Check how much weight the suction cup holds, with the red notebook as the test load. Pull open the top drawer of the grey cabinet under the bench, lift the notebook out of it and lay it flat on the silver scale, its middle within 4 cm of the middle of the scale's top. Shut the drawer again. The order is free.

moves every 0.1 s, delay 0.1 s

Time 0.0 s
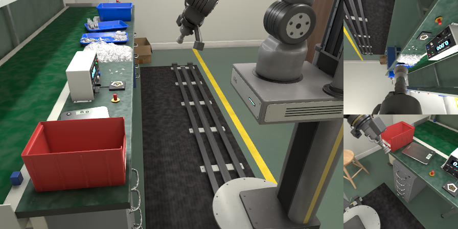C532 R509567480468576557417507445040e581463460

hold
B500495500
B500483500
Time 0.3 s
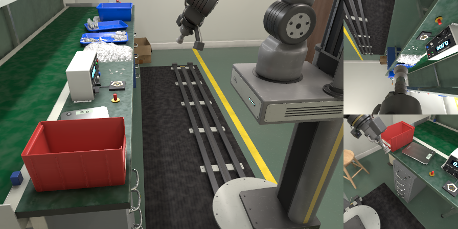C532 R509567480468576557417507445040e581463460

B500468500
B500455500
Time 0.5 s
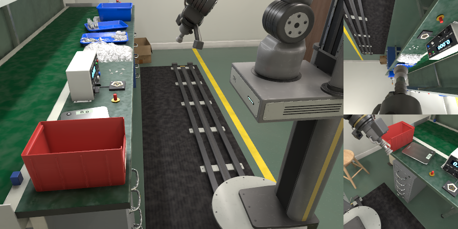C532 R508567485468575558417507445040e581463463

B500447500
B500446500
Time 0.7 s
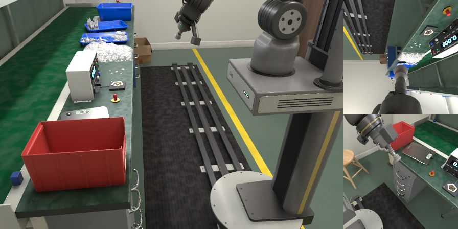C532 R507567496468575557417507445040e580463472

B500449500
B500458499
